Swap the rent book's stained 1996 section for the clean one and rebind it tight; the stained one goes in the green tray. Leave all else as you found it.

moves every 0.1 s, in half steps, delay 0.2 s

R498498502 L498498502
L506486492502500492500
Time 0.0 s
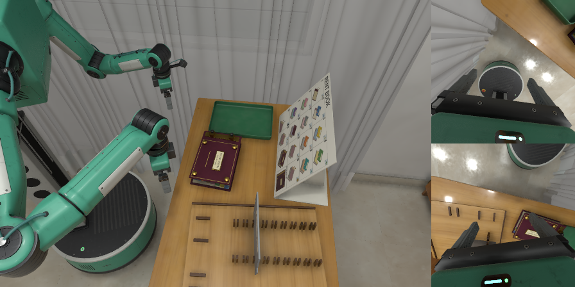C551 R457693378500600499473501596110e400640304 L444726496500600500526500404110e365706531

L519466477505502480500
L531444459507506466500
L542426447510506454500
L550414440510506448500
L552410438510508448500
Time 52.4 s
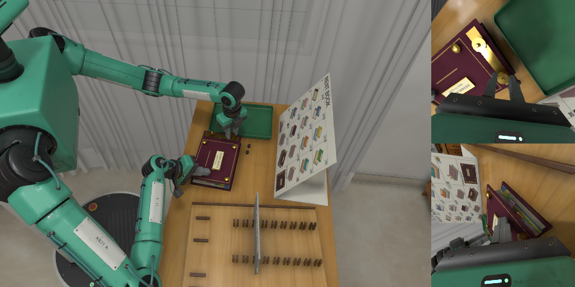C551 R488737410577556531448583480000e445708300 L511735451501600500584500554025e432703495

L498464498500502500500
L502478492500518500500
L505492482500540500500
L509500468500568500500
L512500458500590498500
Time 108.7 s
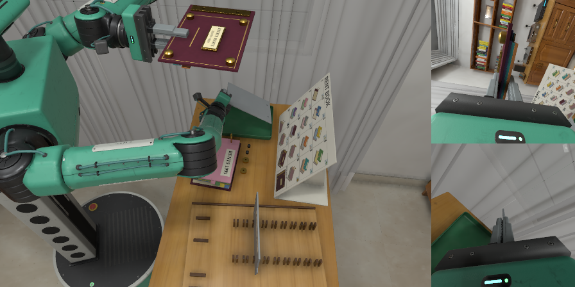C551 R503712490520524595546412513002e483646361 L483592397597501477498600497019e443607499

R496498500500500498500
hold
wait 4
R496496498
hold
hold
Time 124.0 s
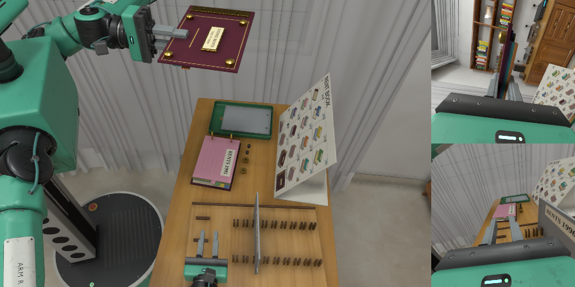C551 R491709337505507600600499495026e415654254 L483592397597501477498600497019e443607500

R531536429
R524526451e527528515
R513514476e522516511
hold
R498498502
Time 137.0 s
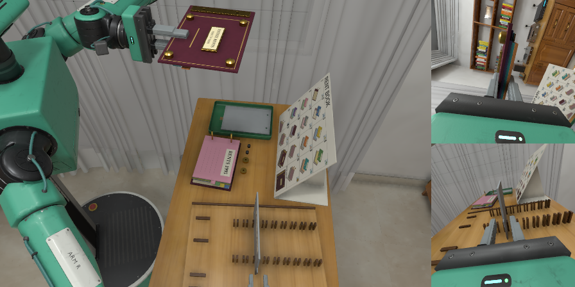C551 R524729316504506600600499496029e441679274 L483592397597501477498600498019e443607500

R498502542e510502508
R499498536e508502508
R497498522
R498498508
hold
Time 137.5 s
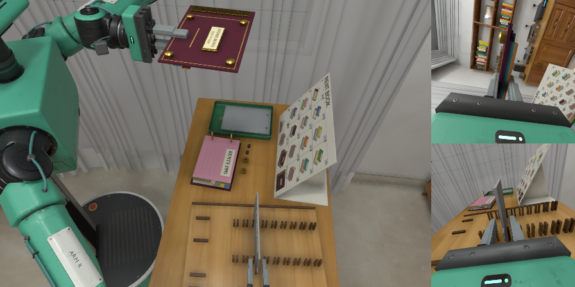C551 R525731327504506600600499496029e442679275 L483592397597501477498600497019e443607500

R498496502500500500471
hold
hold
hold
hold
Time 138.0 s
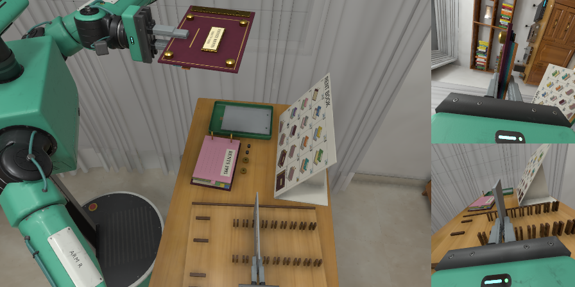C551 R525731328504506600600499496005e442680275 L483592397597501477498600498019e443607500

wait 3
R496496500
hold
hold
R496494502
hold
hold
R496474502
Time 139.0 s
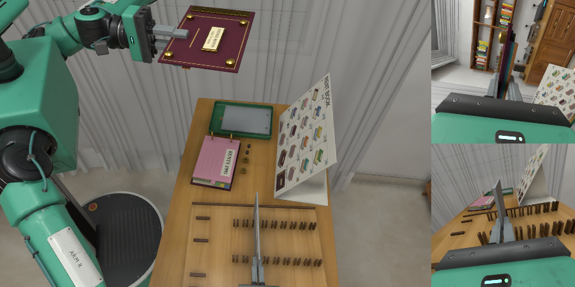C551 R525731328504506600600499496004e442679275 L484592397597501477498600497019e443607500

R496452502
R496438502
R496438504502500500500
R491446516504500508500
R485460531503502516500
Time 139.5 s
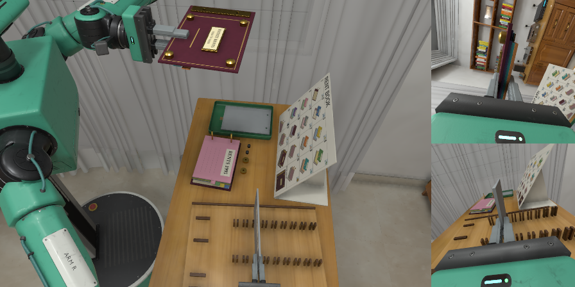C551 R525723328504506600600499496004e439675271 L484592397597501477498600497019e443607500

R476478557503504530500
R467494577505506540500
R463502587506506546500e498494496
R463504589506506546500
R463504589506506546500
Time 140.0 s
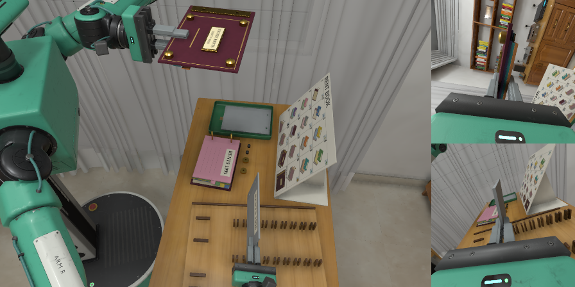C551 R520715339506505600598519493004e435670266 L484592397597501477498600497019e443607500

R461506587504506548500
R461506589504506548500
R463504587506506546500
R463506589506506546500e517510515
R465506589504506546500
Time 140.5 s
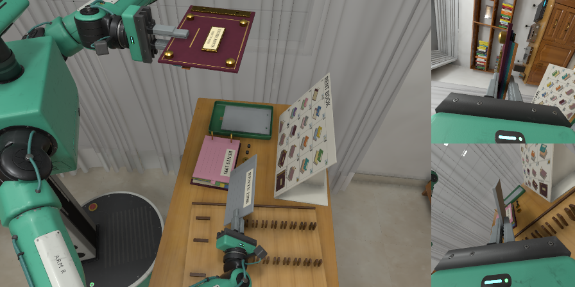C551 R511718362509505599580560490004e435670266 L483592397597501477498600497019e443607500

R463504589504506546500
R463504587504506546500
R463506587506506546500
R463506587506506546500
R461506589504506546500e533522535
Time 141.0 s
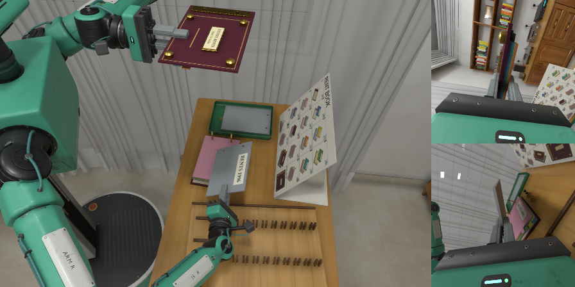C551 R502720386513506599546588489004e439673270 L484592397597501477498600497019e443607500

R463504587504504544500
R467502573505504538500
R474504555503504530500
R485500529501502516500
hold
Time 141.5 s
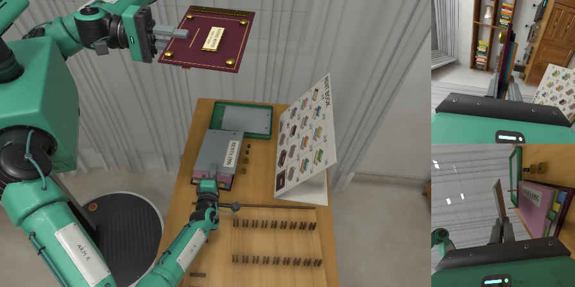C551 R493722408514508599506599492004e446679278 L484592397597501477498600497019e443607500

hold
hold
hold
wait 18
R494508504502500500500
R492518508504500500500
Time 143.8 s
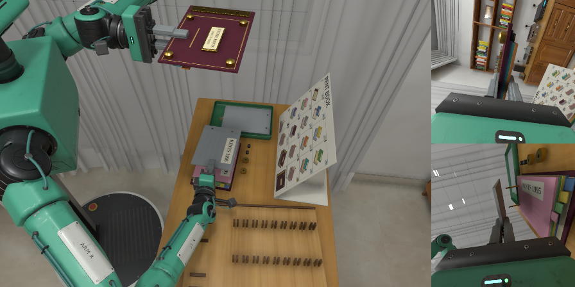C551 R492722411515508599499600492004e447681280 L483592397597501477498600497019e443607499

R492520506
R496516504500500500500
R496514502498500500500
R496512502
R496510502
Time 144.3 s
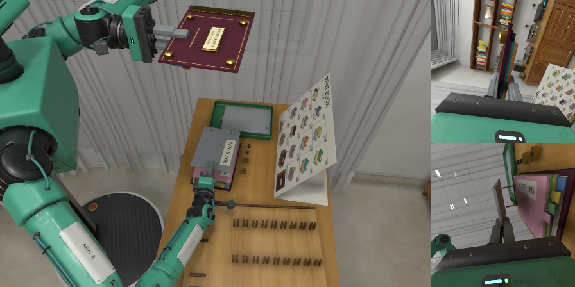C551 R491726412515507599498600493004e447684281 L484592397597501477498600497019e443607499

hold
hold
hold
R496492502
R496484502
hold
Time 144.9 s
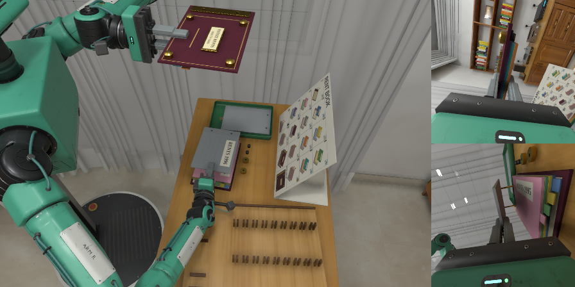C551 R491728412515505599499600495004e446686282 L483592397597501477498600498019e443607500

R494496502
R494506502500500500500
R494512502
hold
hold
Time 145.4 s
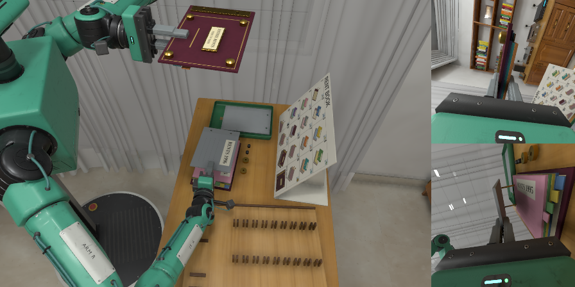C551 R491727412515507599499600493004e446685281 L483592397597501477498600497019e443607499

hold
hold
R498492500
R500484500
R502488498
R502498498
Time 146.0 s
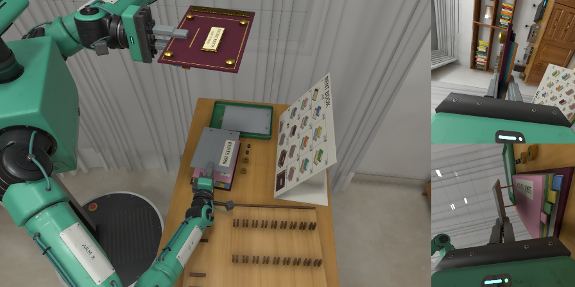C551 R491727412515507599499600494004e446686281 L483592397597501477498600497019e443607500

R500508498
R498512500
hold
hold
hold
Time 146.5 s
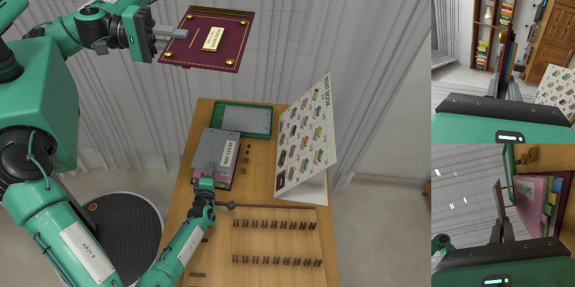C551 R491727412514506599499600494004e446685281 L483592397597501477498600498019e443607499

hold
R498492502
R498484504
R500488506
R498498508
R498506506
